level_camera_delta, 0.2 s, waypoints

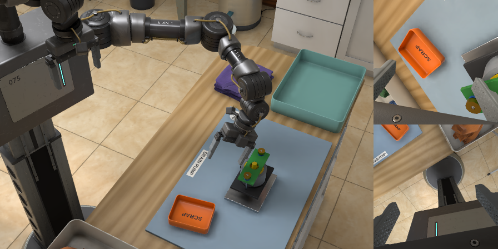R -284 809 967, 0 100 0, -73 0 -69, 110. L 122 1243 1051, -40 88 -26, 89 44 14, 110. Base. Camera 2281, 0 72 70, 100 1 0

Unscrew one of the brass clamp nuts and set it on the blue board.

R500499500 L514496484497534481500
